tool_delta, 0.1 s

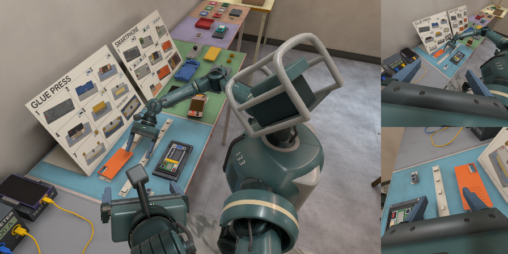R -192 869 790, -30 61 -73, -92 0 38, 86. L -76 440 303, -26 50 82, 97 12 23, 110. Base. Camera 932, 2 67 74, 100 -4 0

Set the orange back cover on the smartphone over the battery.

R510544527497505501500 L500500500 B500500500
